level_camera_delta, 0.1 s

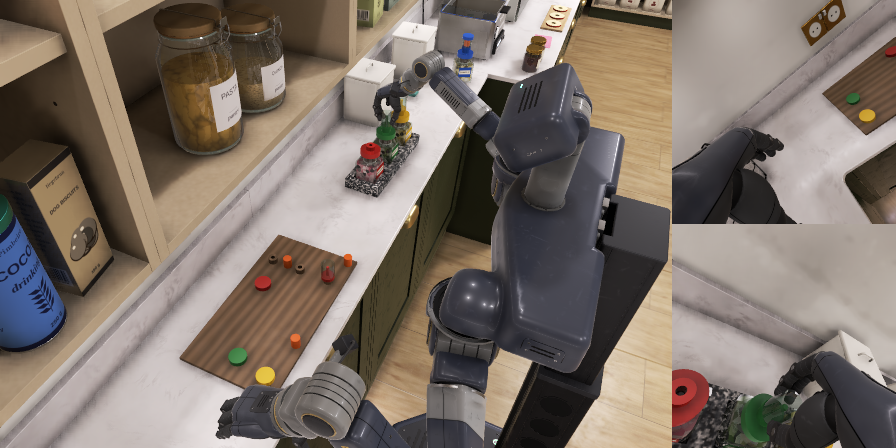R 152 875 1408, -1 100 1, -71 -1 70, 25, tips 15 26 124, 23 66 125, 6 66 124, -10 43 56, -22 42 51. L -101 788 385, 0 100 0, 90 0 -44, 96, tips 15 12 123, 21 -106 124, 4 -106 125, -13 -107 122, -28 -104 102. Base. Camera 1047, 0 68 73, 100 0 0

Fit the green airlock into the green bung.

R501497501498500499485t503529490i498486496m500488496r500499500l500500500 L499499502500500500500 B500500500
